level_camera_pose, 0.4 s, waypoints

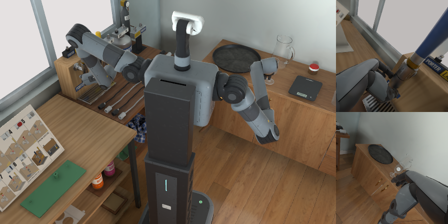R 509 1184 1491, 0 100 0, 32 0 95, 96, tips 17 -13 122, 29 106 123, 6 107 125, -18 107 121. L -484 1210 1603, -33 51 79, 87 -16 47, 8, tips 15 -28 123, 25 -62 125, 6 -44 64, -13 -41 57. Base. Camera 1395, 0 68 73, 100 1 0
R627796623500600500532500595096t500500500i500500500m500500500r500500500 L379802651467551579587484547008t500500500i500500500m500500500r500500500 B500500500

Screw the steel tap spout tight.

L380802651430550551551485585000t503482495i498518493m500499499r500499499
